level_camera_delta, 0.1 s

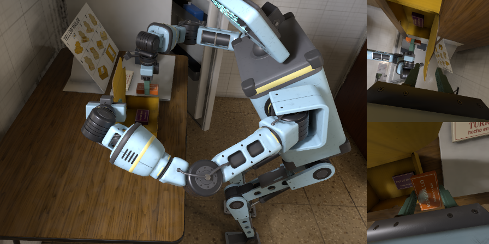R -95 719 1045, 0 100 0, 0 0 100, 54. L -186 602 778, -3 35 94, -100 0 -3, 40. Base. Camera 1577, 5 65 76, 100 -8 0

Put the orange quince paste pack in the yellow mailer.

R496501435500500500498 L500500500 B500500500
